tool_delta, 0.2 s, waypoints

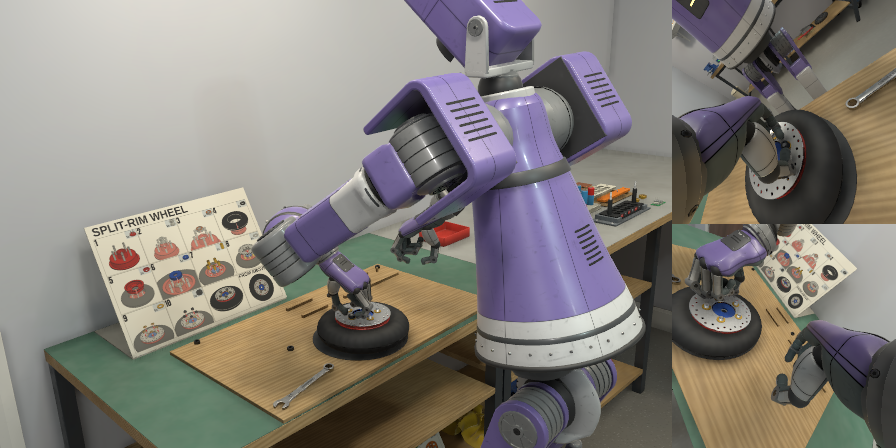R 157 588 1476, 0 100 0, -96 0 27, 12, tips 18 27 106, 17 66 108, 6 43 74, -10 40 66. L 6 642 1329, 10 99 10, -81 2 59, 9, tips 18 -30 106, 18 -64 108, 6 -43 73, -10 -40 65. Base. Camera 709, -1 31 95, 100 5 0

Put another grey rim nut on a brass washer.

Ri500500500m500500500r500500500 L499500495500500500501t499500500i500500500m500500501r500500501 B500500500
